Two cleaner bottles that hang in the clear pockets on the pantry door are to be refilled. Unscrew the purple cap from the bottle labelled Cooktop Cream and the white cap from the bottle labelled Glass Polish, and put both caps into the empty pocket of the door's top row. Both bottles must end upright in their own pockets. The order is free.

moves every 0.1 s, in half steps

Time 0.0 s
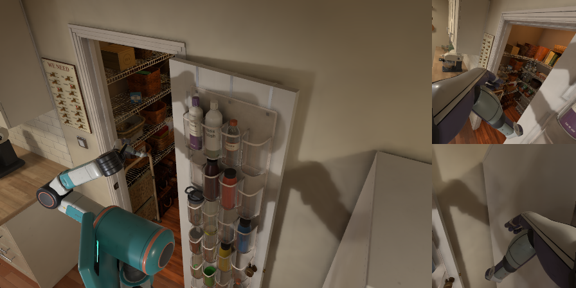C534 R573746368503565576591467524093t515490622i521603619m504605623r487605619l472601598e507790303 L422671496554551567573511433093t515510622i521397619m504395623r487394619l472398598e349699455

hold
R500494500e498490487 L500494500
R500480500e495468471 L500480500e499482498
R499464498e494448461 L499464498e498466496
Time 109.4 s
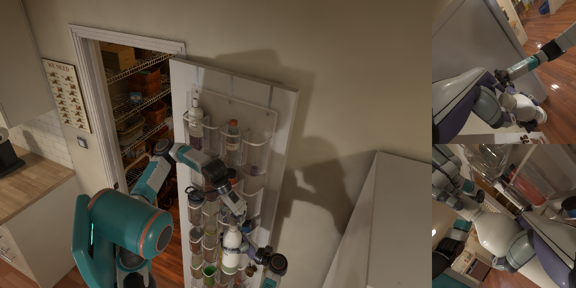C534 R515738432400499491491500600042t516515621i520580623m504565623r488571620l472597601e523764346 L523711431500600500419500559030t515487622i515422623m506464587r491468578l482468570e453684507

Rt500532492 Lr500501499
L499500498500500500500r500500499
hold
L496498497
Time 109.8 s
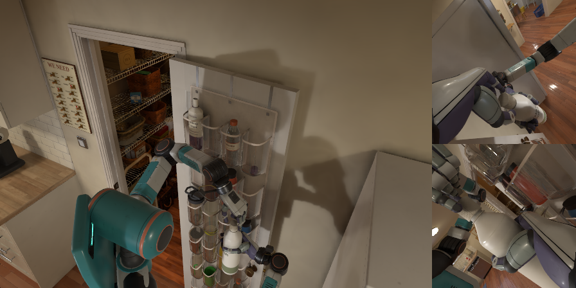C534 R515738432401498489489500599042t516515621i520580623m504565623r488571620l472597601e523763347 L522711431500600500422500563025t515483622i515422623m506464587r492468578l482468571e453684507

hold
hold
hold
hold
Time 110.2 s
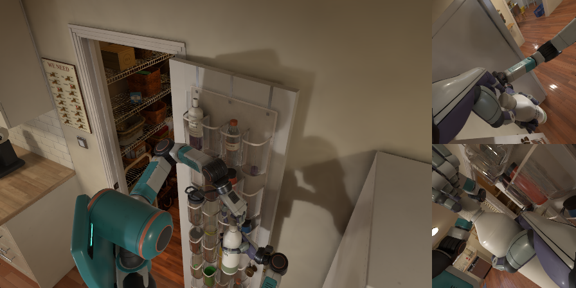C534 R515738432401499489489500599042t516515621i520580623m504565623r488571620l472597601e523763347 L522711431500600500422500563025t515483622i515422623m506464587r492468578l482468571e453684507

R497498499
hold
hold
hold
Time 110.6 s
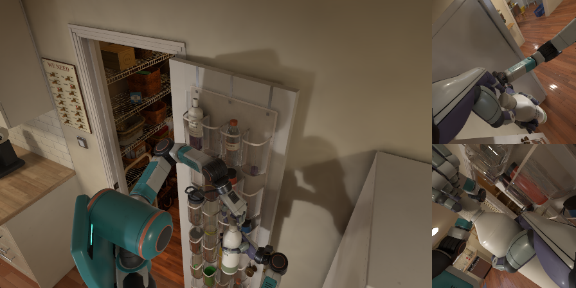C534 R515738432401499489489500599042t516515621i520580623m504565623r488571620l472597601e523763347 L522711431500600500422500563025t515483622i515422623m506464587r492468578l482468571e453684507

hold
hold
Rt499532492i501486499
hold
hold
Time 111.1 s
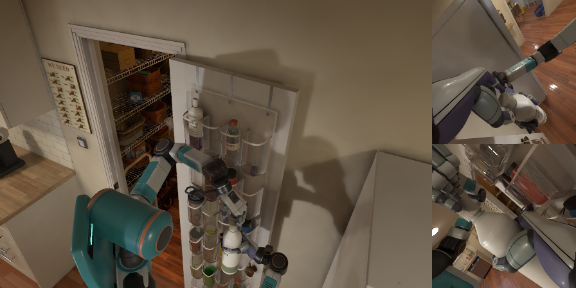C534 R515738432401499489489500599041t515516621i520579623m504565623r488571620l472597601e523763347 L522711431500600500422500563025t515483622i515422623m506464587r492468578l482468571e453684507

hold
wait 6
L500500500t500501500i500497500
Lt500498500i500501500
Lt500497500
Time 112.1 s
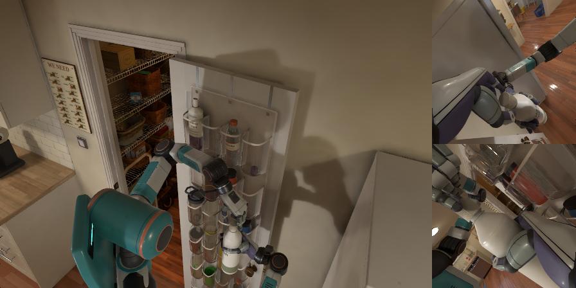C534 R515738432401499489489500599041t515516621i521578623m504565623r488571620l472597601e523764347 L523711431500600500422500563025t515482622i515421623m506464587r492468578l482468571e453684507

L500498500i500501500
Lt500496500i500501500
L497498499
Lt500496500
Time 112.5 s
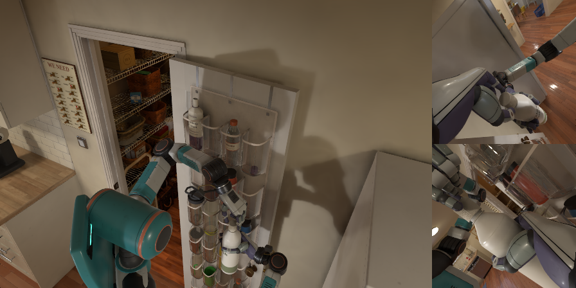C534 R515738432401499489489500599041t515516621i521578623m504565623r488571620l472597601e523764347 L522711431500600500422500563021t515479622i515422623m506464587r492468578l482468571e453684507

Lt500496500
Rt501532493i500488500r501495499 Lt500496500
Lt500496500
Lt500496500i500496500
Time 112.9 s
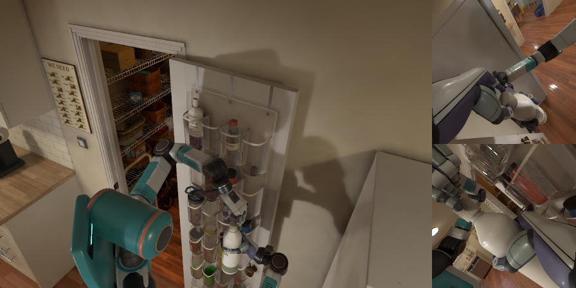C534 R515738432401499489489500599043t515515622i521581623m504565623r488571620l472597601e523763347 L523711431500600500422500563016t516474622i515422623m506464587r492468578l482468571e453684507

Lt500495500
L500500500t499495500i500496500
Lt500500499i500497500
Lt500496498i500503500m500500499r500501499l501500499
